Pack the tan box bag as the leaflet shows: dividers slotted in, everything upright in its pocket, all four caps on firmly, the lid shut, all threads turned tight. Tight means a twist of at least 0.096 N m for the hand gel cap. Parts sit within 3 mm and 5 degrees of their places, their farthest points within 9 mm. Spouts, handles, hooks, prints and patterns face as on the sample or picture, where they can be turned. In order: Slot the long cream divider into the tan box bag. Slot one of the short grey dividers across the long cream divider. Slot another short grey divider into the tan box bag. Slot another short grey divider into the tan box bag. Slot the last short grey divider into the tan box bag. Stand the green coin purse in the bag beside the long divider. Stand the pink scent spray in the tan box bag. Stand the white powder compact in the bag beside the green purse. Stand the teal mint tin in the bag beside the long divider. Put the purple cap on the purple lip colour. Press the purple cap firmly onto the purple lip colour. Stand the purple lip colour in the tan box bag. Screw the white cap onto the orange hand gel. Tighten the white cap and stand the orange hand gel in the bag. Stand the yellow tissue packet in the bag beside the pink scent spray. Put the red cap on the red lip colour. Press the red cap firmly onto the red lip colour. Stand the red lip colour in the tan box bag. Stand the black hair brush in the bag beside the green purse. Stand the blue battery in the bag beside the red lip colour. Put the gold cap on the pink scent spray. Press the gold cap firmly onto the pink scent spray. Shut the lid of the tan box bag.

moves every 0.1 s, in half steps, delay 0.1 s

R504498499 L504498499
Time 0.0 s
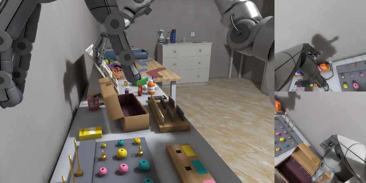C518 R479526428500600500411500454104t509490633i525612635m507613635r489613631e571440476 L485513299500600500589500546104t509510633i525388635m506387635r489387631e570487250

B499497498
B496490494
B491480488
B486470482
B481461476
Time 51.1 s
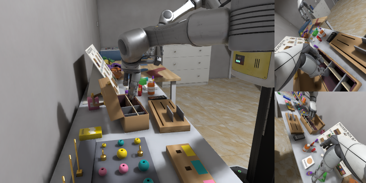C518 R527538536500600500428500431104t509490633i525612635m507613635r489613631e615456591 L496560427485599504488502401016t516465634i526433635m507433635r489456570e556499336

L560482493497550495500r500500501
L562488493497550495500e495500507
L564490493497550495500
L565494491496550497500
L565498491498550498500
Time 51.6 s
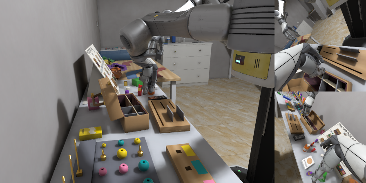C518 R527538536500600500428500431104t509490633i525612635m507613635r489613631e615456591 L512556426489599507446500416016t516465634i526433635m507433635r489457571e556500337

L563500491498550498500
L562504493498550498500
L562508493498548498500e490508512
L560514493498548498500e489504514
L556518494498550498500
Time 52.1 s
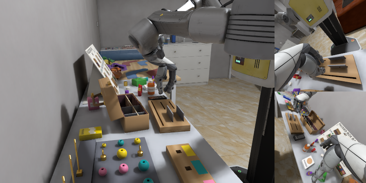C518 R527538536500600500428500431104t509490633i525612635m507613635r489613631e615456591 L528557424494599510415500447016t516465634i526433635m507433635r489457571e555501338

L550522493500548500500
L540522495500542500500
L529526495500536500500
L521528498500528500500
L513526498500520500500
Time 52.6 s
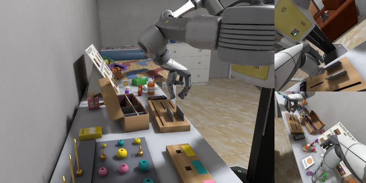C518 R527538536500600500428500431104t509490633i525612635m507613635r489613631e615456591 L538564423498599512402500483016t516465634i526433635m507433635r489457571e552506341

L507516497
L505504497500502500500
hold
L502498498
hold
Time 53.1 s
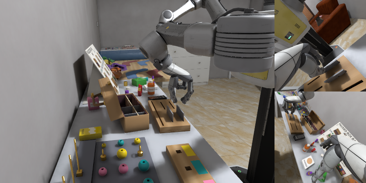C518 R527538536500600500428500431104t509490633i525612635m507613635r489613631e615456591 L539566423499599512401500489016t516465634i526433635m507433635r489457571e552508342

hold
L502518500
L502536500e497516508
L502542498
L502534498
L502522498
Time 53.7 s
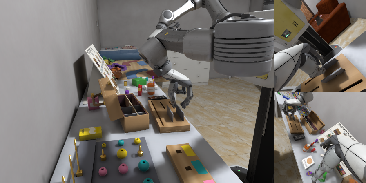C518 R527538536500600500428500431104t509490633i525612635m507613635r489613631e615456591 L539573424499599512401500489016t516465634i526433635m507433635r489457571e552512342

hold
L502498498
Lt500498500i500502500m500502500
Lt501495500i500505500m500505500
Lt501495500i500505500
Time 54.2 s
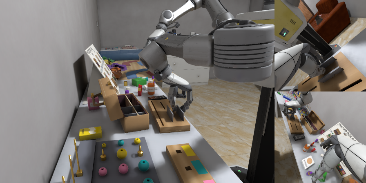C518 R527538536500600500428500431104t509490633i525612635m507613635r489613631e615456591 L539575424499599512401500489014t516464634i526434635m507434635r489457571e552512342

Lt501495500i500505500m500505500
Lt501495500i500505500m500505500
Lt501496500i500506500m500505500
Lt500499500i500506500m500505500
Lt500495498i499502499m499502499r500500499
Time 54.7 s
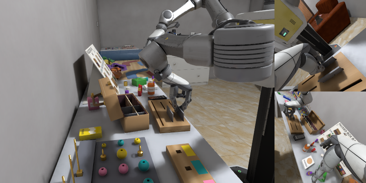C518 R527538536500600500428500431104t509490633i525612635m507613635r489613631e615456591 L539575424499599512401500489001t517459635i526442636m507441636r489457571e552512342

L502498498t501488496i498503498m499503498r500500497
L502488498t502483494i498505497m499505497
L502474498t501485495m500505497r500500497
L502468498t501486495i498508497m500507496r500500497
L502472498t501486495r500500497
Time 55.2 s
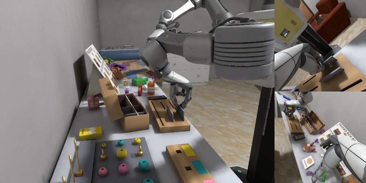C518 R527538536500600500428500431104t509490633i525612635m507613635r489613631e615456591 L539572423499599512401500489000t517457634i526441636m507441635r489457568e552510342

L502482498t501486495r500500497
Lt501486495r500499497
Lt501486495i499508497r500499497
Lt501486495m499506497r500499497
Lt501486495
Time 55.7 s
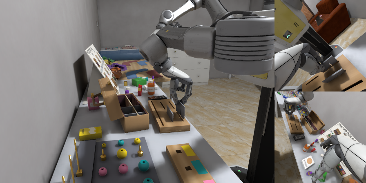C518 R527538536500600500428500431104t509490633i525612635m507613635r489613631e615456591 L539569423499599512401500489000t517457634i525441636m507442635r489456563e552509342

Lt501486495r500499498
L500496500t501486495
L496482501500492498500t501486495r500498499
L489466502500480498500t501486495
L479456506498468498500t501486495
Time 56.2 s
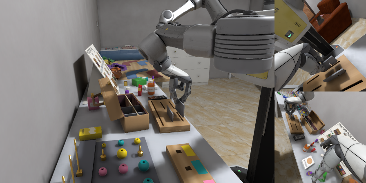C518 R527538536500600500428500431104t509490633i525612635m507613635r489613631e615456591 L538566424499599512402501482000t517457634i526442636m507442635r489453560e552507341

L468452510498458500500t500486495e501470496
L457452515498454500500t500486495e502464498
L448454515498452498500t500486495
L444458516498450498500t500486495
L440460520500450500500t500486495
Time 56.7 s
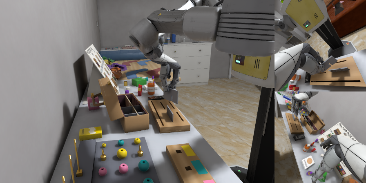C518 R527538536500600500428500431104t509490633i525612635m507613635r489613631e615456591 L525554428497600508417502444000t517457634i526442636m507442635r489453560e552499341

L438466519500450502500t500486495
L436470519500450502500t500486495
L435476521500450500500t500486495e496478511
L435480521502452502500t500486495
L435484521502452502500t500486495
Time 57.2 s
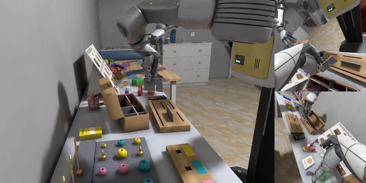C518 R527538536500600500428500431104t509490633i525612635m507613635r489613631e615456591 L508547433494600505450502413000t517457634i526442636m507442635r489453560e551494344

L438490519502450502500t500486495
L440498520501450504500t500486495
L442506518501450504500t500486495e493484515
L446516517501452504500t500486495
L452524516501452504500t500486495
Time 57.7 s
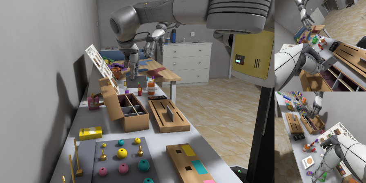C518 R527538536500600500428500431104t509490633i525612635m507613635r489613631e615456591 L491547439491600502493502400000t517457634i526442636m507442635r489453560e549490348

L463536512501456504500t500486495i498508497
L476542508501464504500t500486495
L489542504501476504500t500486495
L498538502501486504500t499486495e497504504
L500524500t499486495e497504504
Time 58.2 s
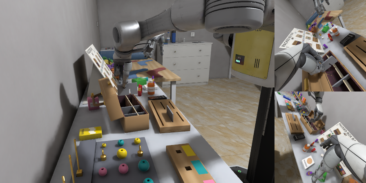C518 R527538536500600500428500431104t509490633i525612635m507613635r489613631e615456591 L485557441489599500521502402000t517457634i526442636m507442635r489453560e548490349

Lt499486495
Lt499486495
L504500499t499486495
Lt499486495
Lt499486495m500506498
L502498498500500498500t499486495
